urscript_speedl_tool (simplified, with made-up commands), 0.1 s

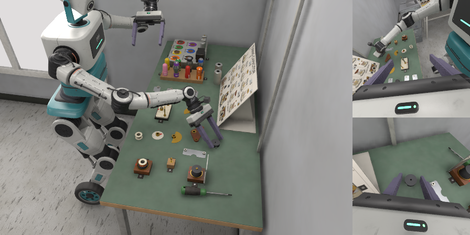R 189 992 935, 52 71 -48, -67 -1 -74, 62. L -145 709 1345, -8 59 -81, -98 11 18, 128. Base. Camera 1014, 0 67 74, 100 -1 0

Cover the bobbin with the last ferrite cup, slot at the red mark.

right: speedl(in_tool([-0.004, -0.002, 0.002, 0.00, 0.00, 0.00]), a=5)
right: rq_move(131)
left: speedl(in_tool([0.000, 0.000, 0.000, 0.00, 0.00, 0.00]), a=5)
left: rq_move(0)
set_base([0.000, 0.000, 0.00])
